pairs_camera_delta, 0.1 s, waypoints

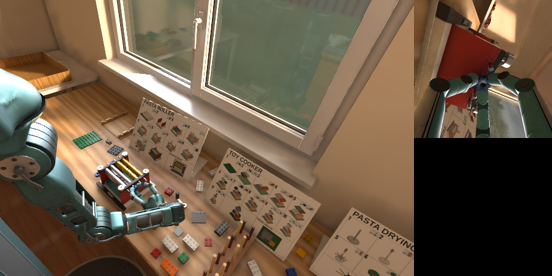R -303 221 965, -77 -47 43, 14 -79 -60, 18, tips 0 -17 152, 15 9 152, -15 9 152. Base. Camera 918, 10 -76 -64

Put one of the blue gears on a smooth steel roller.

position x=-7 y=-4 z=+4 rotation rx=+0.0 ry=+0.4 rz=+0.4 grip=-14 thumb thumb_x=+0 thumb_y=+12 thumb_z=-5 index index_x=-11 index_y=-10 index_z=-6 middle middle_x=+11 middle_y=-9 middle_z=-7 | base forward=+0 left=+0 turn_left=+0.0
